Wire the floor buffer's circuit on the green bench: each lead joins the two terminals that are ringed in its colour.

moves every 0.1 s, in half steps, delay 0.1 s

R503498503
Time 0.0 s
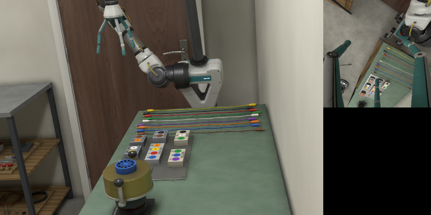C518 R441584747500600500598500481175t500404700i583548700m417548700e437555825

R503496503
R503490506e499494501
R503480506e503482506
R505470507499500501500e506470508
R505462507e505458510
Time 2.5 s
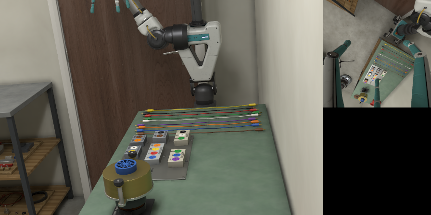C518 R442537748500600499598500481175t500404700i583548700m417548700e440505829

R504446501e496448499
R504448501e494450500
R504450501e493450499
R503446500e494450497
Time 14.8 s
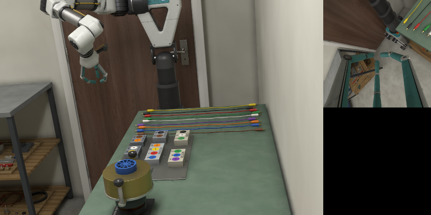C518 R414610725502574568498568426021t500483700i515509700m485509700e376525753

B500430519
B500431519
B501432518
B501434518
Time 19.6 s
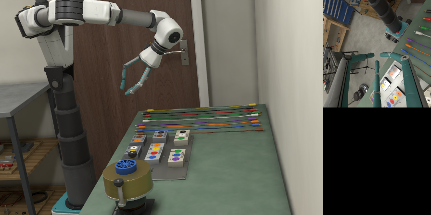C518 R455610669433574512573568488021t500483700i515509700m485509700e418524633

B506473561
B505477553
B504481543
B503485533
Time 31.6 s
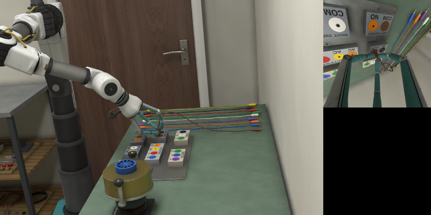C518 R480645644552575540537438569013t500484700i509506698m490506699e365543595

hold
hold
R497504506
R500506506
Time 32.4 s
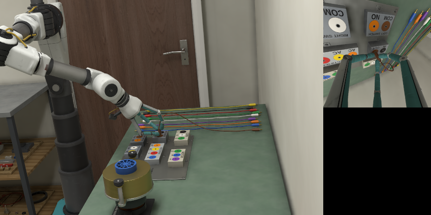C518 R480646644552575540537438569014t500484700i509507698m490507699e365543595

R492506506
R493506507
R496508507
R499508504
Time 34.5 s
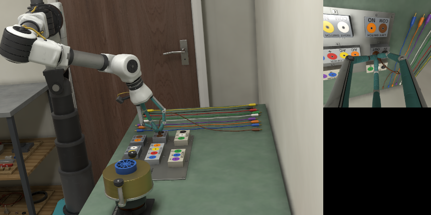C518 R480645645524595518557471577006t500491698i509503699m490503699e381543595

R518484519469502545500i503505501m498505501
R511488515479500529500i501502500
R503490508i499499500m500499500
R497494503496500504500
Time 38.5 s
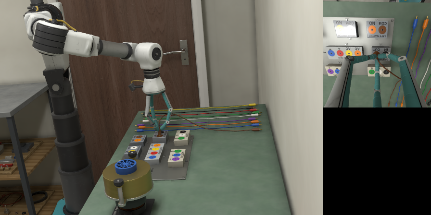C518 R480645646501600500562499579004t500492698i507504699m492505699e406542600

hold
hold
R493508502t500506498i491495497m509495497
R493502502t500501500i499500500m500500501e499494499
R493500502t500499500i501500500m499500500
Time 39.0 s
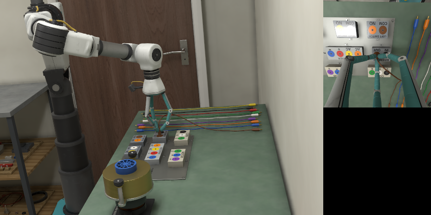C518 R481645645501600500562499579005t500492698i508504699m492505699e406542600

R494496503t500498500i501501500m499501500
R494476503t500498500i502501500m499500500
R496448502t500497500i502501500m499501500
R497404503t500495500i505503500m496502499
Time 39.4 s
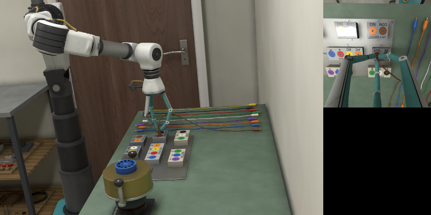C518 R480644645500600500562500579010t500489699i510506699m489506700e406541600

R502370504500498500500
R514354505500486500500t500496501i504502500m497501500
R531360504500470500500e513464507
R563394506500454500500
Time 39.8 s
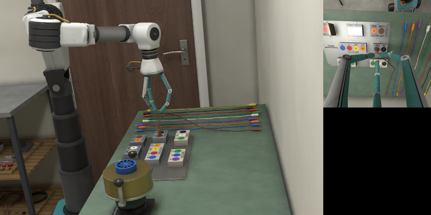C518 R481624645501600500559499581020t500484699i514508699m485508699e402538599

R589434506499442501500
R605476507499434501500
R609504508500430500500
R604520509500428500500e587494545
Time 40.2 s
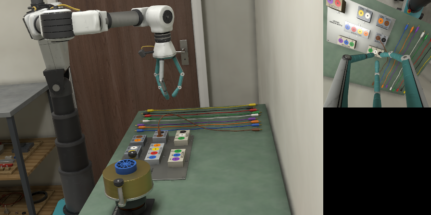C518 R496613646500600500529500596021t500483700i515508699m485508699e413532603

R601526509500426500500e585498549
R598526509499426499500e583500552
R597526507499424499500
R594524508494424495500
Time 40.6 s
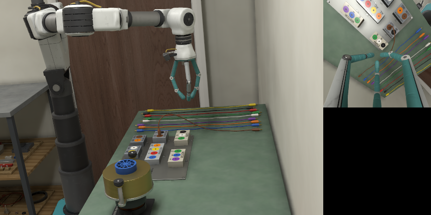C518 R513618647499600500487500599021t500483700i515508699m485508699e428532611

R590524509488424492500
R585524511480428487500
R581524512472430483500
R578524512468432473500e529512527
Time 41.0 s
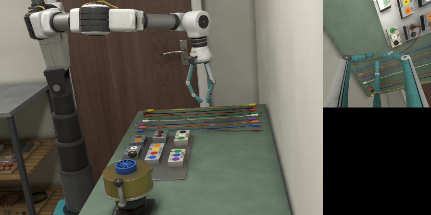C518 R529622648504600494447508584021t500483700i515508699m485508699e439534620

R574526511468434467500
R571532508467436462500
R567540507469440457500
R564552507473442453500
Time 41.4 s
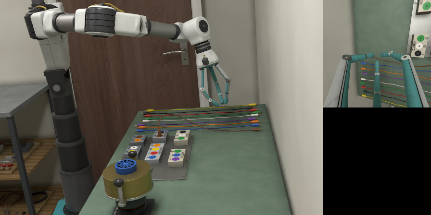C518 R544627649527594481423533555021t500483700i515508699m485508699e443536624

R560560506475444450500
R555568505481446450500
R548574504485450451500
R538576503491456456500
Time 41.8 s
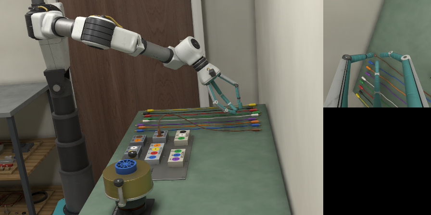C518 R557637649557580482424560524021t500483700i515508699m485508699e440545621

R530572500493464463500
R521558501498478473500
R516544501498488482500
R509524502
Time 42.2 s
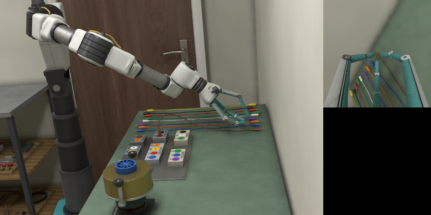C518 R564647650574567491434574507021t500483700i515508699m485508699e436558620

hold
hold
R497498500501500499500
hold
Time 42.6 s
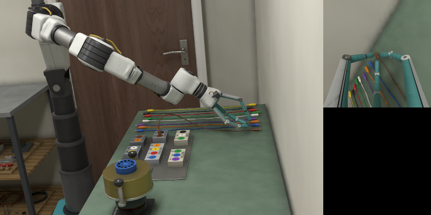C518 R565650650576564492436576506021t500483700i515508699m485508699e436562620

hold
hold
R512506508
R525516515
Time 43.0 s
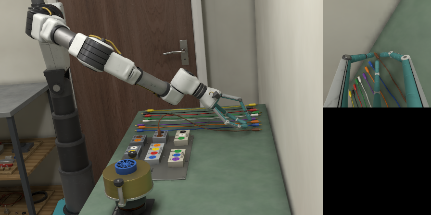C518 R565650650576564493436577506021t500483700i515508699m485508699e435562620

R536530520
R539536520
R527536514
R513528509
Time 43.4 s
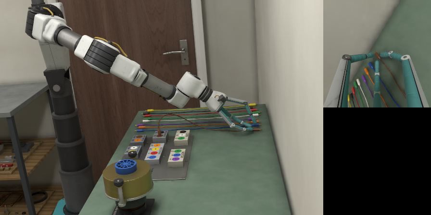C518 R571655653576564493436576507021t500483700i515508699m485508699e440566625

R502518504
Rm499502501
Ri500503501
Ri500504502m499505501
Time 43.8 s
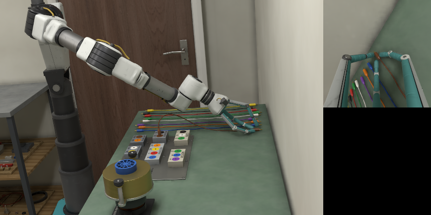C518 R572658653577564493436577507019t500483700i514506698m486505699e441569628

Ri501505502
Ri501506502m498506502
Rm498507502
Rt500502500i484494495m515494496
Ri483494494m516494495
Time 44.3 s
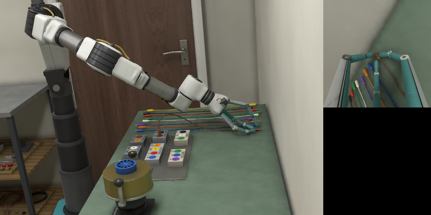C518 R572658653577564493436577507018t500483700i514506699m486506699e441569628

Ri487495496m513495496
Ri491501497m510502497
Ri491502498m510504498
hold
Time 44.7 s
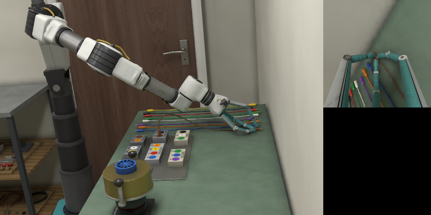C518 R572659653576564493436577507010t500485700i509501697m490501698e441569628

hold
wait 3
R497492500
R499482501
R499472501
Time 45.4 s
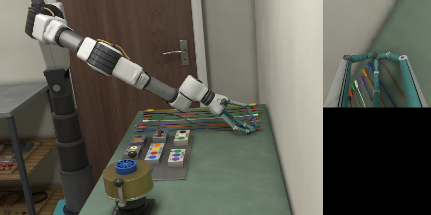C518 R572658653576564493436577507010t500485700i509503698m490503698e441569628

R497464503
R499466501
R496472502
R499480501
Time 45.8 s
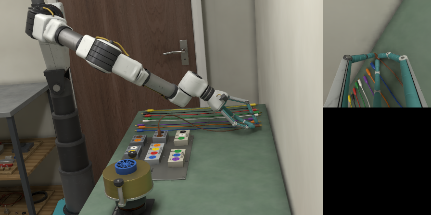C518 R572654653576564493436577507011t500485700i509504698m491506699e441566627

hold
hold
hold
R493472502
R490446502499504501500e497462486
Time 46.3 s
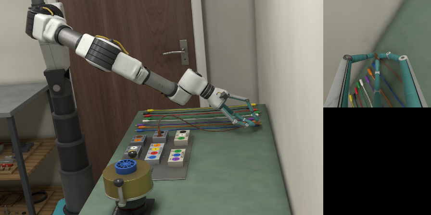C518 R572652653576564493436577507011t500485700i509504698m491506699e441565626

R485408502500514506500e502430483
R480384506502526513500
R472370507504538522500
R459374509507546531500
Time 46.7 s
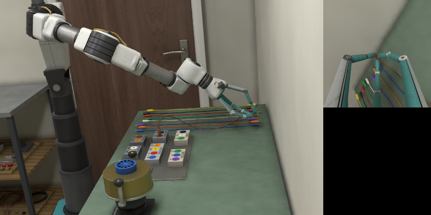C518 R570640653574566488435575511011t500485700i509504698m491506699e441555624

R440390510511552535500
R423412510514554538500
R410438506517556538500
R401458504521558536500
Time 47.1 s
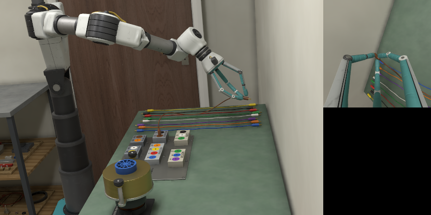C518 R561622653556579474429562534011t500485700i509504698m491506699e444541625

R400476503524560536500
R398486501527560533500
R401490498531560531500e488484489
R401494496534562528500e476484478
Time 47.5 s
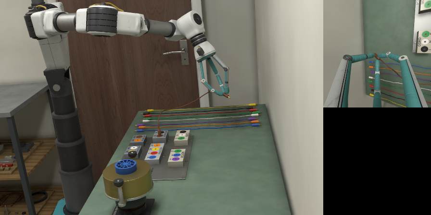C518 R543618653530591472435541564011t500485700i509504698m491506699e444535625

R401494496536562525500
R401494496538562521500
R399496494540560518500
R399496491542560517500
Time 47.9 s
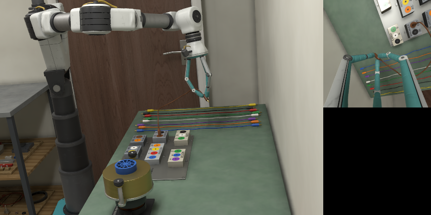C518 R525618653508598485458517589011t500485700i509504698m491506699e439533620

R396498491543560512500
R395498493544560508500e392514431
R392498493544558502500e368512427
R388498492544558500500
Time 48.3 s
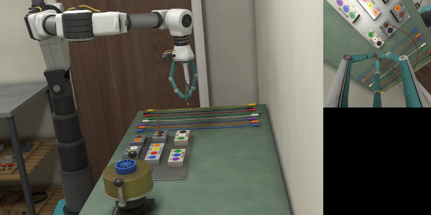C518 R508618652499600508492492599011t500485700i509504698m491506699e424536609

R384498493542558495500
R381500493542556493500
R377500495541554488500
R372504497539552487500
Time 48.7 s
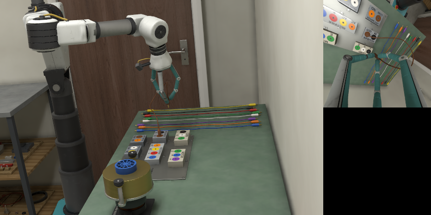C518 R490618652508595532524467591011t500485700i509504698m491506699e397539598

R368514498536550484500e279520500
R370530500533546482500
R387562502529536483500
R411590502525526485500
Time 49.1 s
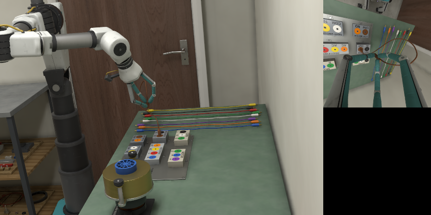C518 R469620652528584546544446572011t500485700i509504698m491506699e361542596

R445606501517514491500
R473604500e496504502
R490584499501502499500
R497560503
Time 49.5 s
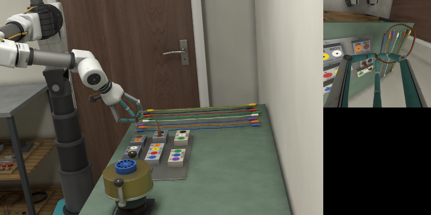C518 R459635652539576551548435559011t500485700i509504698m491507699e348542599

R499532501
hold
hold
hold
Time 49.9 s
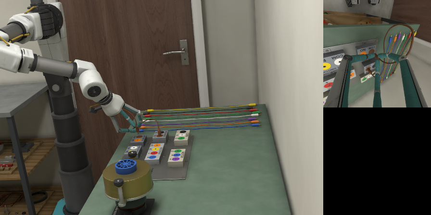C518 R458643652539576551548435559011t500485700i509504698m491507699e351542598

R499498504
hold
hold
hold
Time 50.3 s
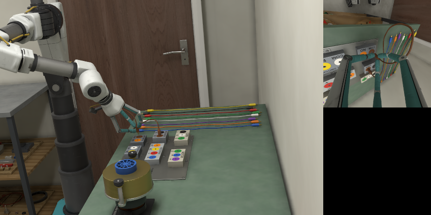C518 R458643652539576551548436559011t500485700i509504698m491507699e351542598

hold
hold
R500498503
R502498504
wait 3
R500504500504500504500
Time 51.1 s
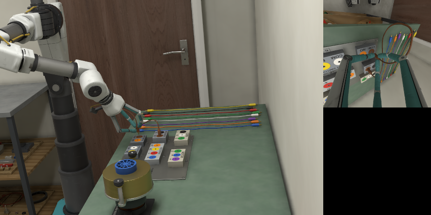C518 R459643652539576551548436559011t500485700i509504698m491507699e352542598

R503510497507500507500
R504512498507500507500
R504508501
R503506506
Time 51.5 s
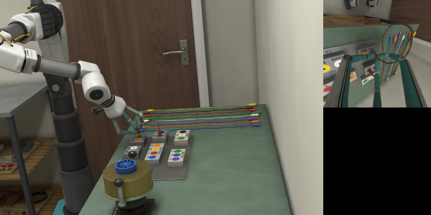C518 R459645651537576554550435557011t500485700i509504698m491507699e354543597

R502504504
R500506503
R499506501
R497506503
